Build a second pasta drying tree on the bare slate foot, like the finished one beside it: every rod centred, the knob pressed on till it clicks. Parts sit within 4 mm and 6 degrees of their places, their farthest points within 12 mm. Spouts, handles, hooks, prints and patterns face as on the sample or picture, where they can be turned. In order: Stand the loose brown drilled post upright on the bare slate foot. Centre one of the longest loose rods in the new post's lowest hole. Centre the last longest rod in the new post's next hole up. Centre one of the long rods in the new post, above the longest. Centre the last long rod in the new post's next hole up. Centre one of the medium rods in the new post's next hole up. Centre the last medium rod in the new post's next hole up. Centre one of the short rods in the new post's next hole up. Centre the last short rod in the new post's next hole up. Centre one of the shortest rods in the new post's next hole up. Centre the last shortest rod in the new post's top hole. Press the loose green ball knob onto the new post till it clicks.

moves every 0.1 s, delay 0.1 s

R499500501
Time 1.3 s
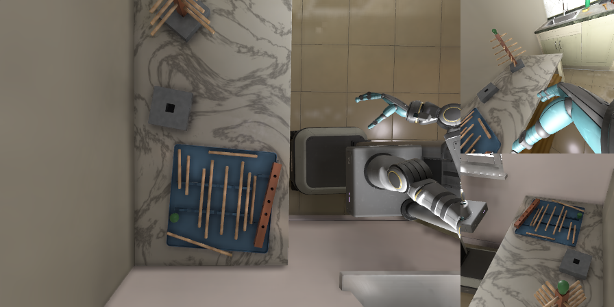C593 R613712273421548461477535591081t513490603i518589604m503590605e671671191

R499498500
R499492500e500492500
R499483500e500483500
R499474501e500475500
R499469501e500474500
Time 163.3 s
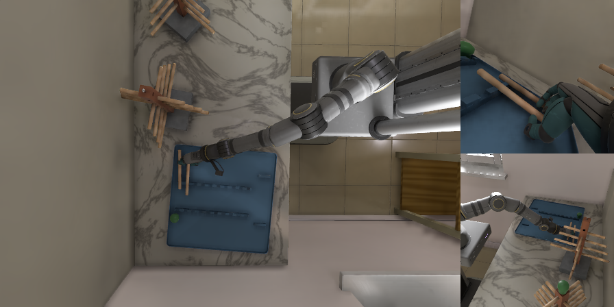C593 R464776228470590467405471507010t515524591i514555592m505536562e563696265

Rt500502500i500497500
Rt500504500i501494500
hold
Rt500503500i501494500
Ri501494500
Rt500502500i500496500
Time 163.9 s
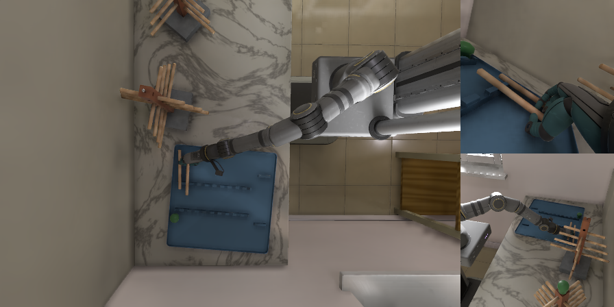C593 R464776228470590467405471507004t515527591i515550592m505536562e563696265

Rt500504497i501494496m500500499
Rt501511493i502488491m500500497
R500498501t502517489i504484487
R500487501t502516490i503485489m500500497
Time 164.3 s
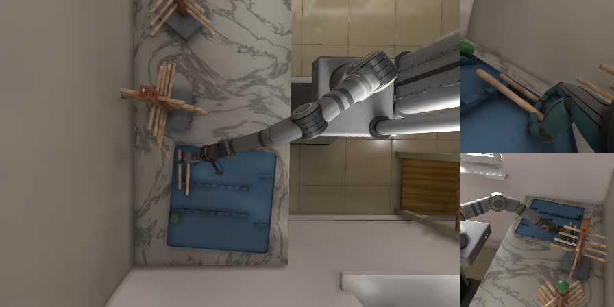C593 R464776228470590467405471507001t515528590i516547592m505537561e563696265

R501474501t502518490i503482488m500500497
R501459504
R500447508501501500500m500500497
R499439515
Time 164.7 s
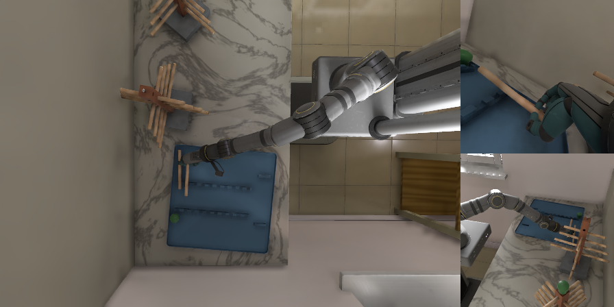C593 R465769228470589467405471507000t515529590i516547592m505537557e564690266

R499435520501502500500
R498434525501502500500m500500498
R498435528501502500500
R498436531502502500500
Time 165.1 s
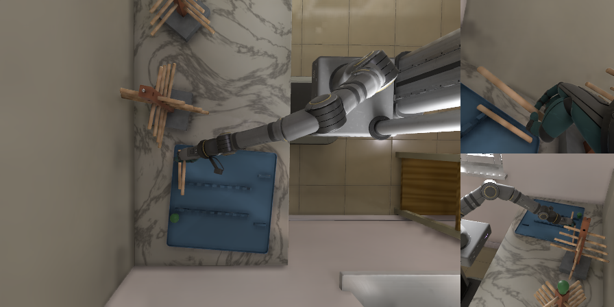C593 R464747234469590469405470509000t515529590i516547592m505537555e568674269

R498437533m500501499
R498438535501502500500
R498440537501502500500
R497441539501502500500
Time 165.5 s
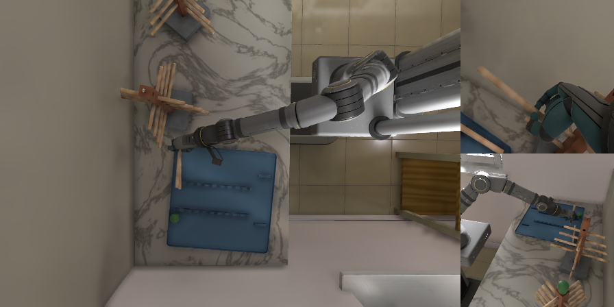C593 R464725245468590471405470510001t515529590i516547592m505537553e574662276

R497442541502502500500
R496444544
R496446546501502500500
R496450549501502500500
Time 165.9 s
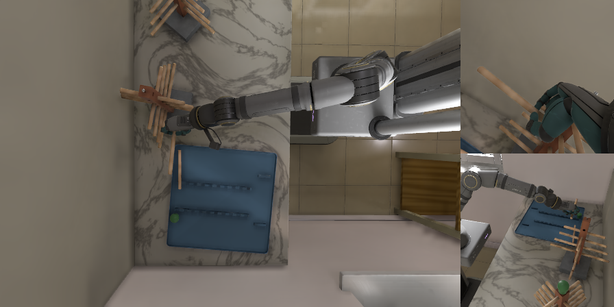C593 R463705258468591473405470512001t515529590i516547592m505538553e578655284

R496453552502502500500
R496457556
R495461559501502501500
R495469563501502501500
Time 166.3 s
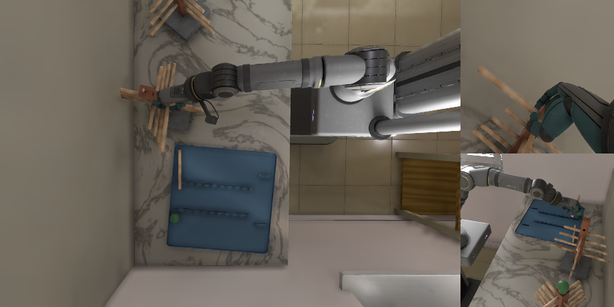C593 R461689276467591475406469513001t515529590i516547592m505538553e580651292

R494477565
R494488568502502500500
R493499569e488507521
R493512567501502500500
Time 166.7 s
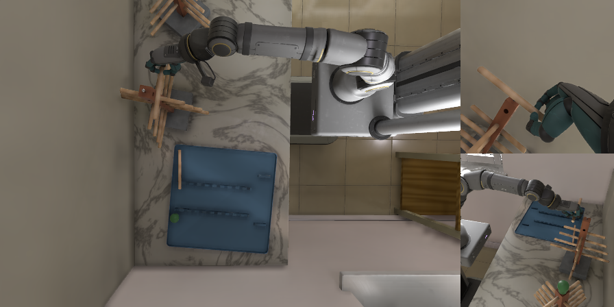C593 R460680298466591477406468515001t515529590i516547592m505538553e578651300

R492524563501502500500
R492536556501502501500
R491545547501502501500
R491548531501502500500
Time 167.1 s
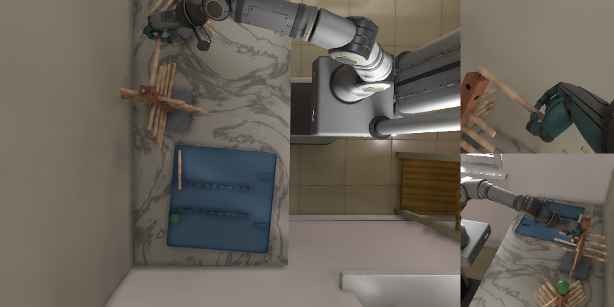C593 R457686320465591479407468516001t515529590i516547592m505538553e574654308

R492546516
R493533499501501500500
R494520488
R495508484
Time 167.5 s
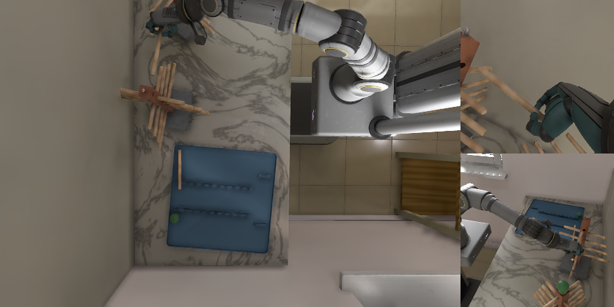C593 R454702328465592481407468517001t515529590i516546592m505538553e570659313

R497503486
hold
hold
hold
